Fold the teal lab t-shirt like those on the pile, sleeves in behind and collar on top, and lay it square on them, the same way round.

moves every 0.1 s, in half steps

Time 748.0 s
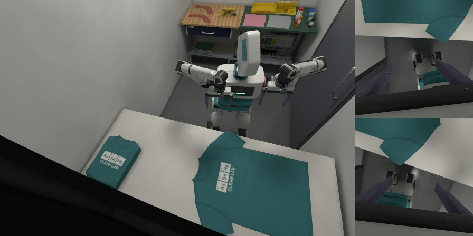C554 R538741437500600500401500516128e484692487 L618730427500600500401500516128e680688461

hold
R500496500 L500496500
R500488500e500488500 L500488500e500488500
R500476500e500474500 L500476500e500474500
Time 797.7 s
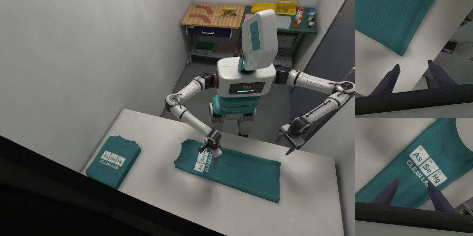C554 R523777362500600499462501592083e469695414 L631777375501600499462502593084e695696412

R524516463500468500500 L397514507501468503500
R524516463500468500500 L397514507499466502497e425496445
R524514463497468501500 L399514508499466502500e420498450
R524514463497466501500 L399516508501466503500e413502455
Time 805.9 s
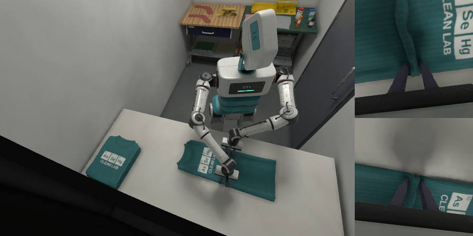C554 R540806335500600499406500533034e501715396 L556806382500600500406500534035e625712392

R497510501502500501492 L502508501500500500490
L502508501500500500490
hold
hold
R499510502500500500490 L501510498501500498491
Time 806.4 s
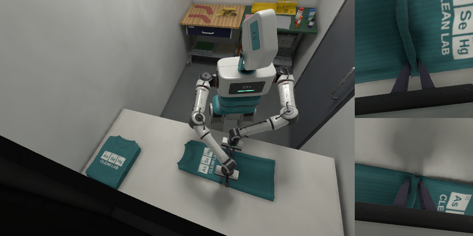C554 R540806335499600500406500533027e501715395 L556806382499600500406500534026e626712391

hold
hold
L503508499
hold
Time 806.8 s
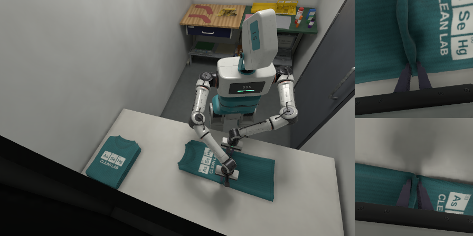C554 R540806335499600499406500533018e501715396 L556806382500600500406500534018e625712392

hold
R497512501503500499491 L502510501500500500491
hold
R497510501
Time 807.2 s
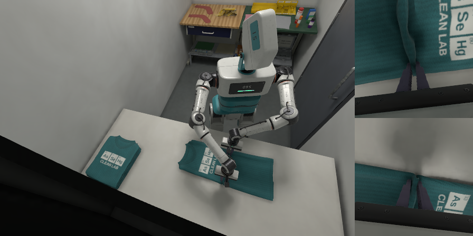C554 R540806335500600500406500533018e501716396 L556806382499600499406500534012e626712391

hold
L502508501
hold
R499512502500500500495 L502510501501500498494
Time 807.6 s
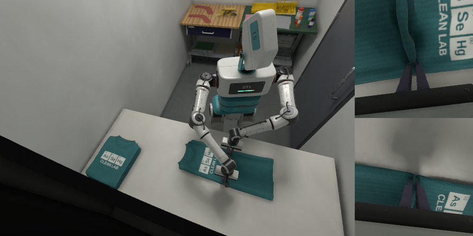C554 R540806335500600500406500533010e501716396 L556806382499600499406500534012e626712391

R499510502500500500495 L502510501501500498494
L502508501501500498494
R497512501502500501500
L503510499500500500495
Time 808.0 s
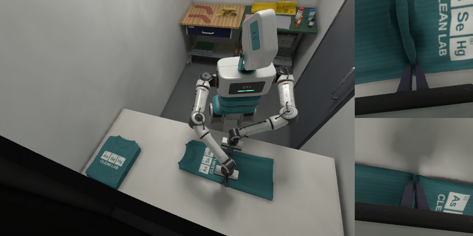C554 R540806335500600499406500533007e501716396 L556806382500600499406500533010e625712392

R499510502 L503510499500500500495
L502508501503500499495
hold
L502508501500502500500
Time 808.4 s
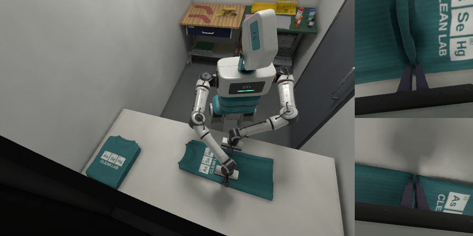C554 R540806335500600500406500533007e501716395 L556806382500600500406500533010e625712392

hold
hold
hold
hold
R496502503 L503502499501500498500
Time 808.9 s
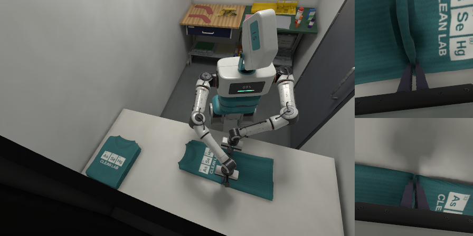C554 R540806335500600500406500533007e501716395 L556806382499600499406500533010e626712391

R496492503 L503492499504500497500
R497480501 L502480501
R500468500 L502468501
R500460500 L502460501
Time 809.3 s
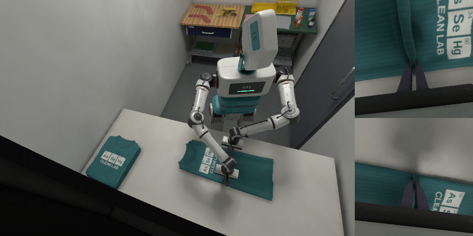C554 R539801335500600500406500533007e500713396 L556800382500600501406500533010e626710391

R500454500 L502454501
R502446501 L499446502
R502438501 L501440503e506460501
R501434503 L501434503
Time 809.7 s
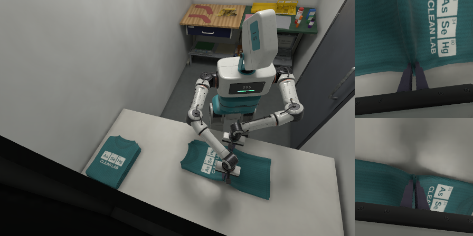C554 R539788336500600500406500533007e498707396 L556788382500600501406500533010e628703391

R501430503 L503430504
R501430503 L503430504
R503430504 L503430504
R503430504 L503430504
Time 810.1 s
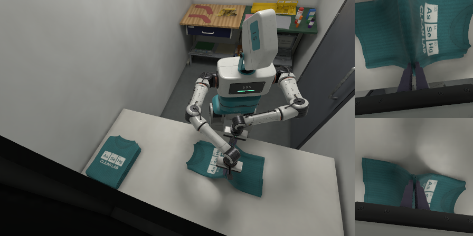C554 R540772336500600500406500533007e496699397 L557772383500600501406500533010e630695392

R501428503500502500500 L503428504e503460508
R500426504 L503428504500502500500e506458510
R499426506502504501500 L504426505500504500500
R501426507502504501500 L506426505500504500500
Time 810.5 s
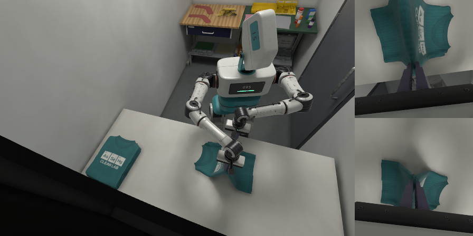C554 R540756337499600500406499535007e497692398 L558756384500600500406500535010e632686394

R503428508501504498500 L507426504500506500500
R499430511500506500500 L508430506501506498500
R496432512500508500500 L510434507501506498500
R500438513500508500500e503466511 L511440508500508500500e509468514
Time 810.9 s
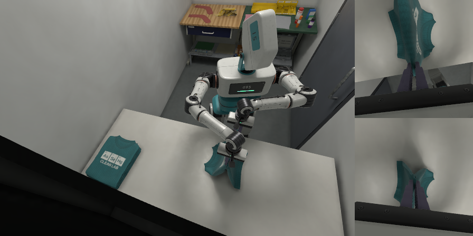C554 R540740340500600500408500539007e497685400 L560740385500600501408500539009e633680396

R499444515500508500500e500466513 L513444509500510500500
R500448522502512501500 L519448512500514500500
R499450529502518501500 L526450516500518500500
R499454538500524500500 L533452519500524500500
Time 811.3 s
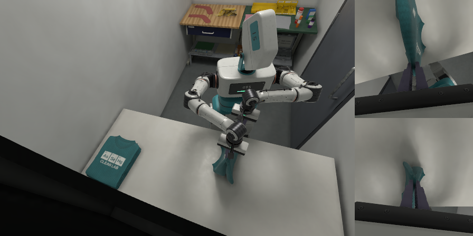C554 R539729345500600500413499549007e496678403 L564729388500600500413500549009e637674398

R496456547500528500500 L539454520501528498500
R496460555500532500500 L543460522501532498500
R499466558500534500500 L543468525501534498500
R502474562503532499500 L543476525500532500500
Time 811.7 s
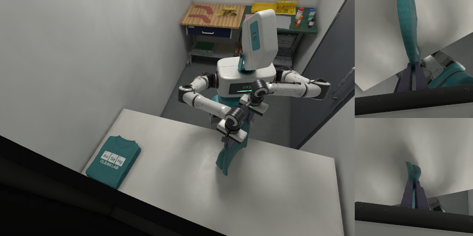C554 R539721357500600500427500569007e489673409 L574721393501600500427500569009e645672399

R503482563503532499500 L542482524500532500500e541486512
R504488565500532500500 L542488524501532498500e543478518
R506492571500534500500 L541490526501532498500e540488514
R509492574503534499500 L540492527500534500500e538500509
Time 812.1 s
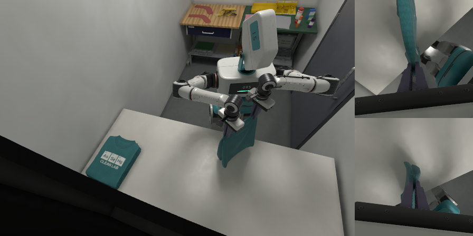C554 R540718372500600500447500585007e483669415 L583718399501600500446501584009e654669402

R510494577503534499500e476480533 L540494527500536500500e539496511
R512494581503534499500 L540496527501534498500e538490518
R515496584501534498500 L536496530501532498500e535494516
R518496582500532500500 L535496532501530498500
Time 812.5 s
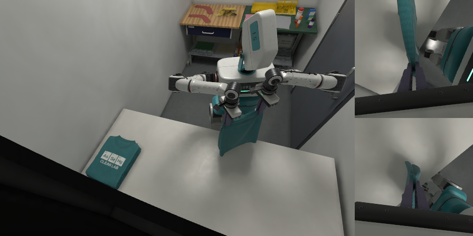C554 R543717390500600499470501595007e478665423 L591717405501600499470501595009e663668405

R520498578502528501500 L533498533501528498500
R521500576503526499500 L531500536502526501500
R521500576503524499500e498476526 L530500538502524501500
R521500572502520501500 L527502539501520498500
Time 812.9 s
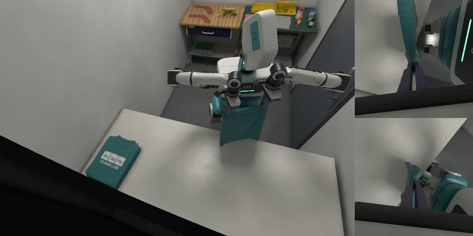C554 R548717407500600500488500599007e477660428 L598717413500600500488500599009e670670407

R521502567500518500500 L524502537501518498500
R519502559501516498500 L521502533500516500500
R518502552503512499500 L518502530500512500500
R516502542503510499500 L516502526501510498500
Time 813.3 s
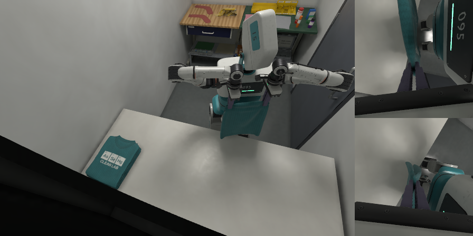C554 R553718420500600500499500600007e478656432 L603718420501600499499501600009e673670408

R513502536500508500500e508484515 L513502523501508498500
R509502527500506500500e506486514 L510502516502506501500
R508502520 L507502513502504501500
R504500509 L503502506
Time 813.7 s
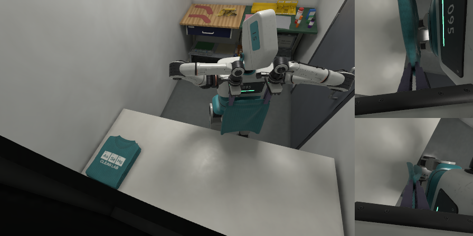C554 R555718425500600500502500600007e480653434 L605718424501600500502500600009e675671409

R501500503501502498500 L501500503
hold
hold
hold
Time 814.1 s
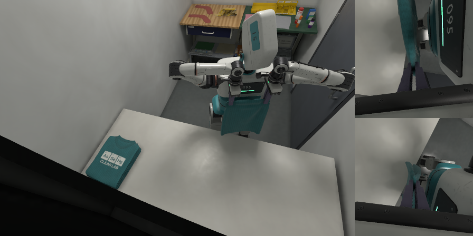C554 R555718425500600500503500600007e480653434 L605718424501600500502500600009e675671409

hold
hold
hold
hold
hold
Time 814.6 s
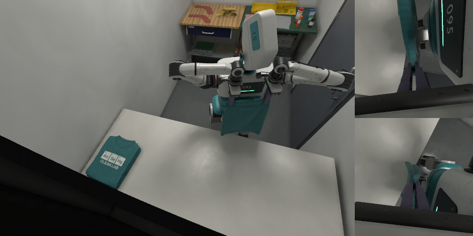C554 R555718425500600500503500600007e480653434 L605718424501600500502500600009e675671409

hold
hold
hold
hold
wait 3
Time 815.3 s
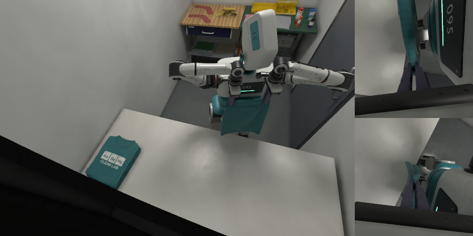C554 R555718425500600500503500600007e480654434 L605718424501600500502500600009e675671409

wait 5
B499500495
B496500483
B492500466
L497500501498502499500 B488501450
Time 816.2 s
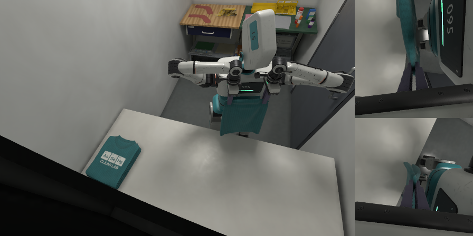C554 R552718428500600500508500600007e477653441 L602718424501600500507500600009e671671406

B486501440
R499500502 B485501437
B486500440
B488500448
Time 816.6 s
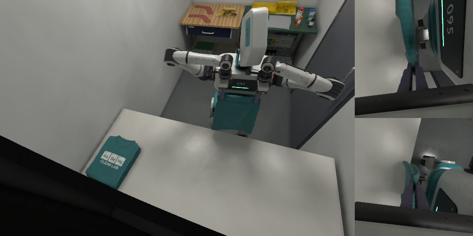C554 R543718441501600500526500596007e472654468 L591718428501600499526500596009e656671397

B491501462
B495501480
L503500499
hold
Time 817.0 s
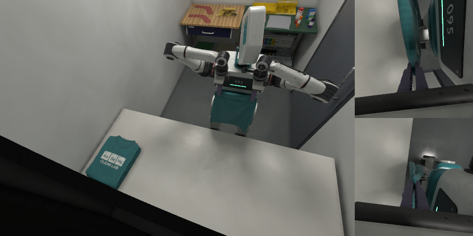C554 R541718447501600500534500594007e472654479 L588718430501600499534501594009e650670394

hold
hold
hold
hold
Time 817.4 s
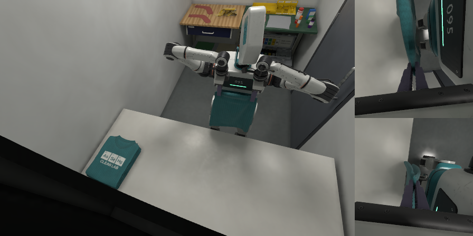C554 R540718447501600500533500594007e472654478 L588718430501600499533500594009e650670394

hold
hold
hold
hold
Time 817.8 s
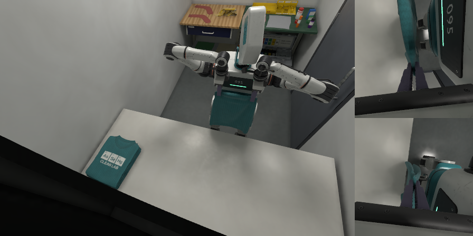C554 R540718447501600500533500594007e472654478 L588718430501600499533500594009e650670394

hold
hold
hold
hold
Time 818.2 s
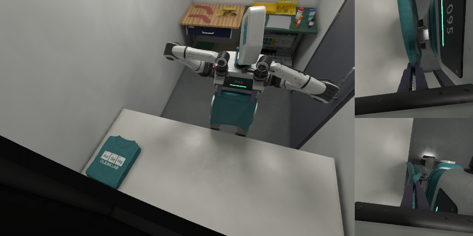C554 R540718447501600500533500594007e472654478 L588718430501600499533500594009e650670394

hold
hold
hold
hold
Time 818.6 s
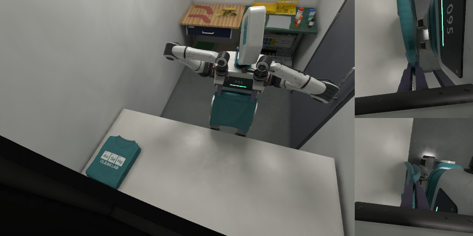C554 R540718447501600500533500594007e472654478 L588718430501600499533500594009e650670394

hold
hold
hold
hold
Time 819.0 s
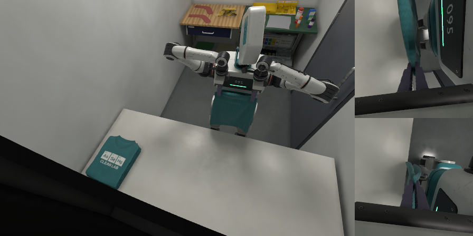C554 R540718447501600500533500594007e472654478 L588718430501600499533500594009e650670394

hold
hold
hold
hold
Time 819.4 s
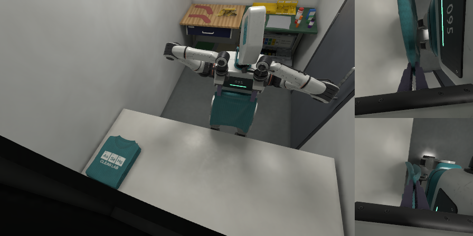C554 R540718447501600500533500594007e472654478 L588718430501600499533500594009e650670394

hold
hold
R503504504503500499500 L502504505504500500500
R505510507508500497500 L502510510510500498500
R505514512513500498500 L502516513513502496500
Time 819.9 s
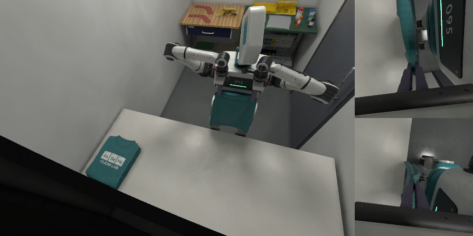C554 R541720448501600503533497594007e472654477 L588719431501600503533497594009e650672393

R504518513516500495500 L505520516516502495500
R505524516519502494500 L506524519519500494500
R506530519519502494500 L506528519519500494500
R504536513516500495500 L504534513516500495500
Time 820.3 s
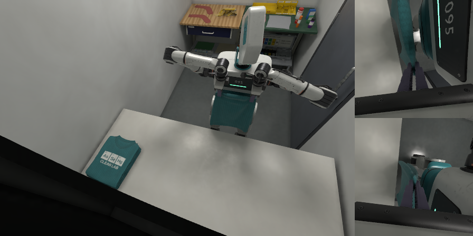C554 R542725451505599516533483593007e471657473 L589725434506599516533483593009e650677390

R503540508512500495500 L503540508513500498500
R501546503506500497500e495516484 L501548503508500497500
R498552499503500499500e498512486 L499554497
R498556495503500499500e499514481 L498556495
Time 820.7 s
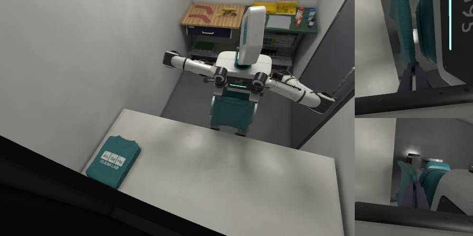C554 R542735452508597522532477592007e470661469 L590735435508597522532477592009e650684388

R497554492 L497554492502500501500
R497550489 L497548489
R496542487 L496542487
R492534480 L492534480
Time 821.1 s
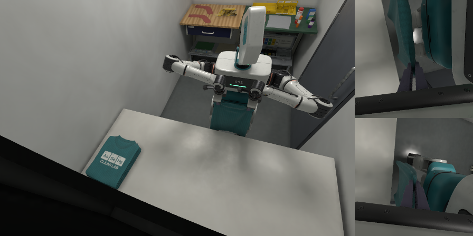C554 R542746450508597523532476592007e469665464 L589746433508597523532476592009e651691386

R490528472 L490528472e501514498
R487522460 L486522461e501514498
R484518453 L485518451e501514498
R482518448 L483518446
